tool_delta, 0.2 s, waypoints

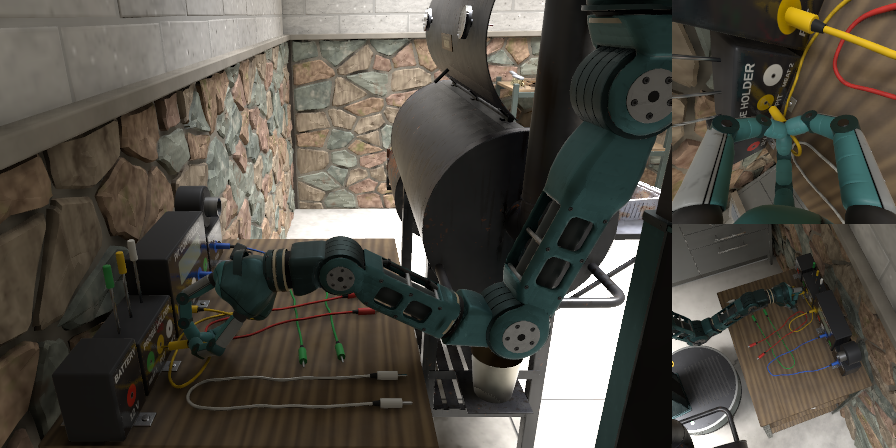R -213 431 630, -71 68 -15, 70 69 -21, 0, tips 0 -5 135, 9 5 138, -9 5 138. Base. Camera 1354, -1 37 93, 100 2 0

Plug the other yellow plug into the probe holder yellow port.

R500493508500500500526t500520481i470482463m530483464 B500500500
